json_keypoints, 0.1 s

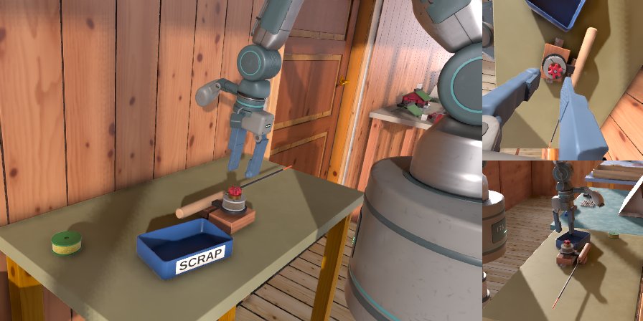R 487 -2 147, 13 0 -99, 99 -5 13, 38. Camera 1 755 466, 50 -80 -32, -82 -56 11
{"arm": {"points": [471.3, -1.4, 265.5, 458.1, -0.3, 142.7, 516.0, -3.4, 150.4]}}

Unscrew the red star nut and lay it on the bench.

{"arm": {"points": [472.3, -1.0, 260.8, 459.1, 0.1, 138.0, 517.0, -3.0, 145.7]}}
